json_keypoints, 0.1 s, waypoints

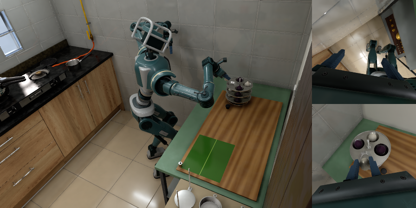R 498 -241 225, 71 -4 -71, -5 -100 0, 29. L 251 299 267, 0 0 -100, 0 -100 0, 110. Base. Camera -265 -1489 1143, 14 78 -61, 95 -27 -12
{"right": {"points": [413.6, -236.4, 309.5, 499.6, -216.3, 224.5, 497.0, -265.6, 224.5]}, "left": {"points": [250.7, 299.0, 386.6, 250.8, 234.0, 266.6, 250.7, 364.0, 266.5]}, "base": [0.0, 0.0, 0.000]}

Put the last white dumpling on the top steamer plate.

{"right": {"points": [443.5, -234.9, 299.5, 529.3, -215.0, 214.4, 526.7, -263.9, 214.5]}, "left": {"points": [251.5, 299.1, 385.9, 251.6, 234.1, 265.9, 251.5, 364.1, 265.8]}, "base": [-0.2, -0.1, 0.000]}
